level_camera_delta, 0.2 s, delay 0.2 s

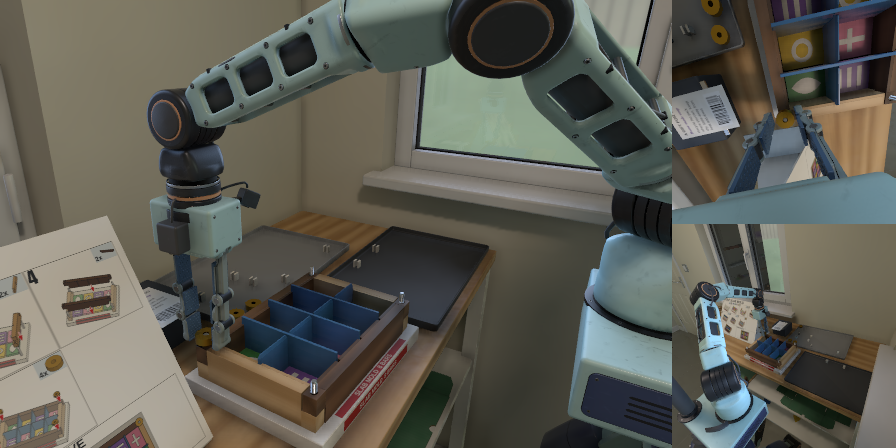R -168 356 548, 0 100 0, 89 0 -45, 37. Base. Camera 1237, 1 35 94, 100 -2 0

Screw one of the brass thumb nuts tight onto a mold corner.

R500500499500468500501 B500500500
